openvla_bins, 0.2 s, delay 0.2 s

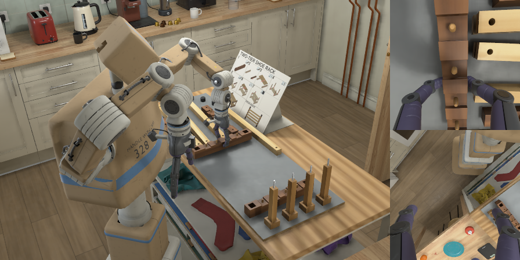R -33 127 1220, 5 85 53, 29 -52 80, 126, tips 0 -74 146, 0 74 147. L 122 55 2002, 5 85 53, -47 -45 76, 31, tips 0 24 145, 0 -23 146. Base. Camera 1161, -5 -85 -53

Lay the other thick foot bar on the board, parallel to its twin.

128 128 128 128 128 128 255 128 128 128 128 128 128 128 128 128 128 128 128 33 128 128 128 128 128 128 128 128 128
